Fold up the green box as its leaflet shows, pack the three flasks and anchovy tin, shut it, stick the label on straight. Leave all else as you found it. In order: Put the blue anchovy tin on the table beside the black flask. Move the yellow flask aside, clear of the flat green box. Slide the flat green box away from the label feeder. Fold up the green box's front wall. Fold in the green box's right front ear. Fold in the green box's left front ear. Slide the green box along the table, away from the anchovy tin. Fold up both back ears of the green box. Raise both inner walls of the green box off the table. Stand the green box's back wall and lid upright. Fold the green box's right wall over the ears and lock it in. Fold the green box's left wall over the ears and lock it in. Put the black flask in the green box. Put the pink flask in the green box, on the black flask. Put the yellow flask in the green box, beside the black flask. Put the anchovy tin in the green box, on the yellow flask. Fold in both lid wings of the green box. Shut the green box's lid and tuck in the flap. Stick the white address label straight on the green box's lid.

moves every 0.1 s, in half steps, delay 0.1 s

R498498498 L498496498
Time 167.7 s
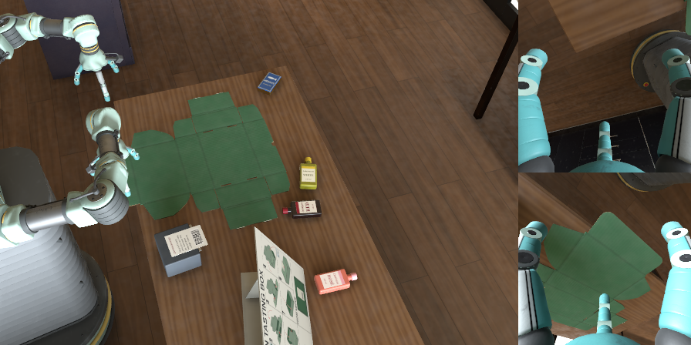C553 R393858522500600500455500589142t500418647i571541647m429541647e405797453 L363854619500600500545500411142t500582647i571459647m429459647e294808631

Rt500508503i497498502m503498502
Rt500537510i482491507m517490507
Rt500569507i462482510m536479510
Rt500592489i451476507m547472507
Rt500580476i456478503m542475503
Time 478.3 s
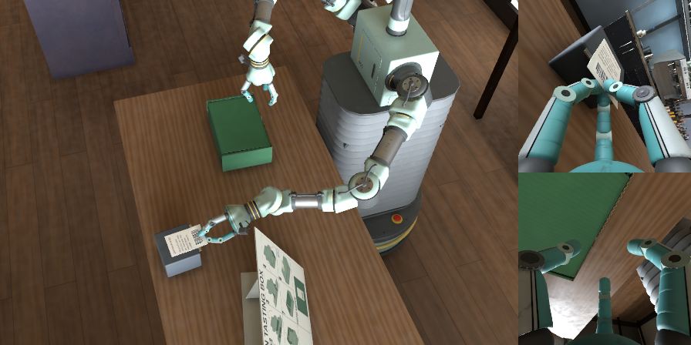C553 R505852602507600502597493525066t500459646i535520647m465520646e520774667 L460877479410521462481402491000t500507646i506495645m495495646e583850502

L506468502
L506466504
L508472505
hold
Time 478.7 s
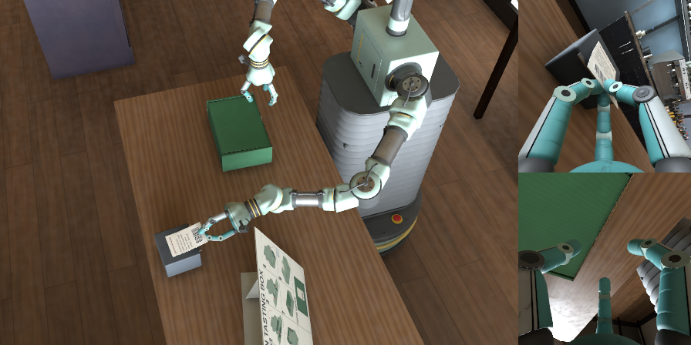C553 R505852602507600502597493525066t500459646i535520647m465520646e520774667 L461873479410521462481402491000t500506646i506495645m495495646e584848501

hold
hold
hold
hold
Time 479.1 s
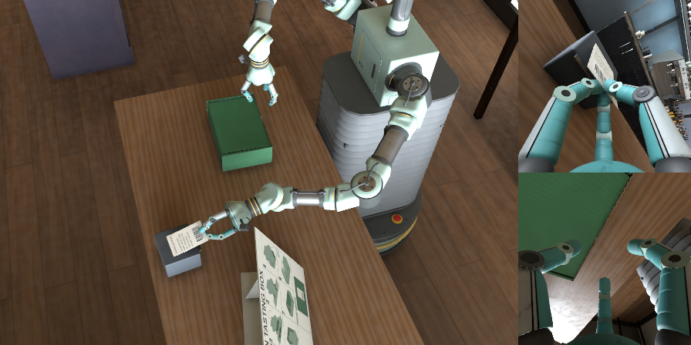C553 R505852602507600502597493525066t500459646i535520647m465520646e520774667 L461872479410521462481402491000t500506646i506495645m495495646e584846501

R502494502 L502492502
R502486502e498494496 L502484502e494490504
R502474502e498480496 L502472502e494476504
R502458502e498464496 L502456504e494460506
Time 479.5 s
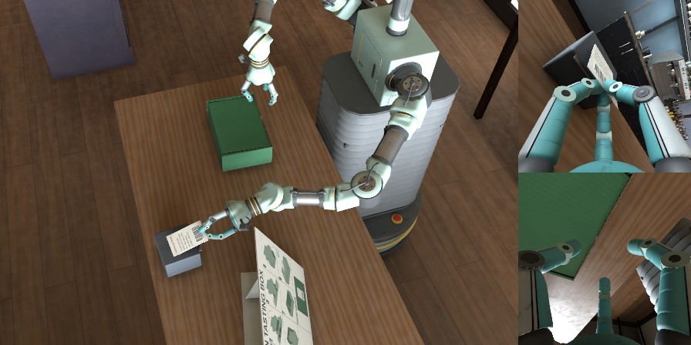C553 R505851602507600502597493525066t500459646i535520647m465520646e520774667 L461871479410521462481402491000t500506646i506495645m495495646e584846501

R502444504e498450496 L502442504e494448504
R502430504e500442496 L502428504e494438504
R502426504e502440496 L502424502e494434502
R502432502e500444496 L502432502e494440504
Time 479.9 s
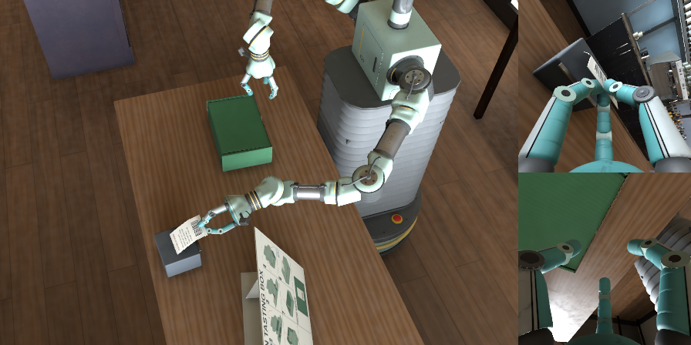C553 R505842602507600502597493525066t500459646i535520647m465520646e520767667 L461862479410521462481402491000t500506646i506495645m495495646e584839501

R502438502e498448496 L502438502e494444504
R502442502e498448496 L502440502e494446506
R502442502e498448496 L502440502e494444506
R502440502e498446496 L502438504e494444504
